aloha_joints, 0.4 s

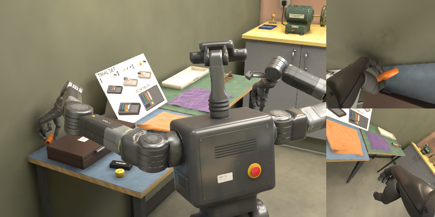R joints 100 90 -63 129 79 -87 48, 403 -379 156, 0 0 -100, 99 -17 0, 36, tips 15 21 125, 21 72 125, 4 73 125, -12 73 122, -27 75 109. L joints 106 33 -100 44 61 -90 78, 670 450 60, -13 5 -99, -34 -94 0, 19, tips 16 -31 123, 23 -64 125, 6 -66 124, -10 -42 57, -22 -41 51. Torso joints 179. Base. Camera -1080 633 862, 86 -34 -37, -37 -93 -2
[1.852, 0.576, -1.753, 0.771, 1.066, -1.566, 1.369, 0.20, 0.016, -0.031, 0.123, 0.023, -0.064, 0.125, 0.006, -0.066, 0.124, -0.010, -0.042, 0.057, -0.022, -0.041, 0.051, 1.742, 1.571, -1.096, 2.257, 1.385, -1.510, 0.834, 0.38, 0.015, 0.021, 0.125, 0.021, 0.072, 0.125, 0.004, 0.073, 0.125, -0.012, 0.073, 0.122, -0.027, 0.075, 0.109, 0.179, 0.000, 0.000, 0.000]

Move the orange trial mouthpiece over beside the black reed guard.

[1.983, 0.710, -1.779, 1.178, 1.116, -1.760, 1.556, 0.05, 0.019, -0.066, 0.107, 0.021, -0.046, 0.118, 0.005, -0.048, 0.116, -0.010, -0.042, 0.056, -0.022, -0.041, 0.051, 1.744, 1.571, -1.093, 2.257, 1.387, -1.514, 0.833, 0.38, 0.015, 0.021, 0.125, 0.021, 0.071, 0.125, 0.004, 0.073, 0.125, -0.012, 0.073, 0.122, -0.027, 0.075, 0.109, 0.178, 0.000, 0.000, 0.000]
